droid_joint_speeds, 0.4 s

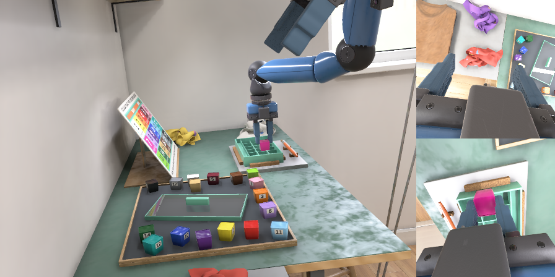R joints 60 2 86 0 -88 -137, 262 -529 105, 0 1 -100, 98 -22 0, 31. L joints -11 3 139 0 -103 0, 495 131 438, 63 -13 -77, -20 -98 0, 94. Torso joints 845. Camera 750 650 457, -24 -94 -25, -96 27 -10

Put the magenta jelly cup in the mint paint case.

[0.11, 0.11, -0.21, 0.00, 0.11, -0.13, 0.77, 0.00, 0.00, 0.00, 0.00, 0.00, 0.00, 0.00, 0.000]
